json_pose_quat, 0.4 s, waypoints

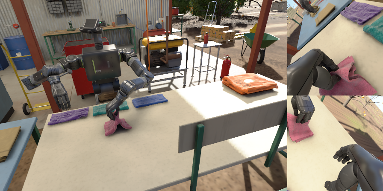R 484 -258 987, 2 0 -100, 94 35 2, 65, tips 15 7 124, 21 87 125, 4 87 125, -12 87 122, -27 85 110. L 564 9 882, 0 -2 -100, 0 100 -2, 0, tips 14 -36 123, 21 -50 125, 4 -51 127, -13 -48 122, -28 -49 109. Base. Camera 1490 -1 1516, -85 20 -48, 26 96 -6
{"right": {"position": [0.484, -0.258, 0.987], "rotation": [0.006, 0.571, 0.821, 0.007], "gripper": 0.065, "thumb": [0.015, 0.007, 0.124], "index": [0.021, 0.087, 0.125], "middle": [0.004, 0.087, 0.125], "ring": [-0.012, 0.087, 0.122], "little": [-0.027, 0.085, 0.110]}, "left": {"position": [0.564, 0.009, 0.882], "rotation": [0.002, -0.001, 1.000, -0.009], "gripper": 0.000, "thumb": [0.014, -0.036, 0.123], "index": [0.021, -0.050, 0.125], "middle": [0.004, -0.051, 0.127], "ring": [-0.013, -0.048, 0.122], "little": [-0.028, -0.049, 0.109]}, "base": [0.000, 0.000, 0.000]}

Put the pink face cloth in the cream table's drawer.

{"right": {"position": [0.484, -0.257, 0.987], "thumb": [0.015, 0.006, 0.124], "index": [0.021, 0.088, 0.125], "little": [-0.027, 0.089, 0.109]}, "left": {"position": [0.559, 0.008, 0.967], "rotation": [0.001, -0.001, 1.000, -0.009], "thumb": [0.021, -0.076, 0.101], "index": [0.018, -0.024, 0.111], "middle": [0.005, -0.035, 0.117], "ring": [-0.012, -0.047, 0.122], "little": [-0.028, -0.050, 0.109]}}
